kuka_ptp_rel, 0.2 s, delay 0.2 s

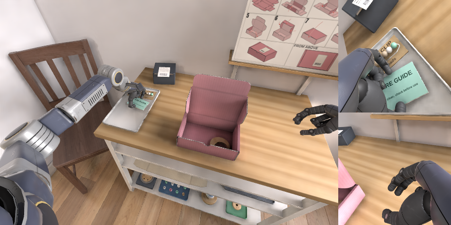R joints 68 57 -48 79 90 -84 8, 521 -327 932, -5 71 -71, 100 7 0, 31, tips 15 24 125, 24 70 125, 7 70 126, -10 40 66, -21 39 60. L joints 43 69 -72 61 62 -60 1, 656 285 793, -5 1 -100, -97 22 5, 34, tips 15 -13 111, 15 -79 111, 6 -44 67, -10 -41 60, -21 -41 55. Torso joints 473. Base. Head 12 46. Camera 113 16 1336, 68 14 -72, 21 -98 0

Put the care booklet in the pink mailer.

R: GRIP(31.8)
L: PTP_REL {A1 1.56, A2 1.31, A3 0.85, A4 7.21, A5 -0.15, A6 -4.55, A7 3.52}
L: GRIP(18.3)
L: SET_thumb({thumb_x 0.0, thumb_y -2.0, thumb_z 0.0})
L: SET_index({index_x 0.0, index_y 2.0, index_z 0.0})
L: SET_middle({middle_x 0.0, middle_y 0.0, middle_z -3.1})
L: SET_ring({ring_x 0.8, ring_y -0.3, ring_z -1.4})
L: SET_little({little_x -0.1, little_y -1.1, little_z -1.2})
